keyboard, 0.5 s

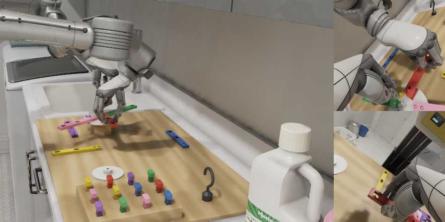R -168 432 1277, -2 100 -1, -93 -2 -37, 17, tips 15 32 134, 25 65 135, 7 65 136, -11 47 60. L -200 391 1395, -1 100 0, -100 -1 8, 0, tips 17 -44 134, 25 -54 135, 7 -53 134, -11 -45 65. Base. Camera 541, 1 30 95, 100 -4 0

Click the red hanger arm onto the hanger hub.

R> x15 L> d4 f9 s8
